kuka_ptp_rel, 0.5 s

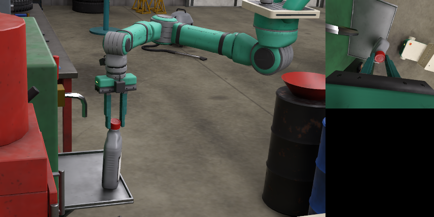R joints 52 93 -86 107 -85 92 -42, 608 -19 225, -1 1 -100, -99 -14 0, 39. Camera 1001 1638 900, -30 -89 -34, -95 30 6

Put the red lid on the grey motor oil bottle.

PTP_REL {A1 -0.09, A2 1.69, A3 -1.62, A4 -0.66, A5 1.29, A6 -1.90, A7 56.43}
GRIP(28.7)
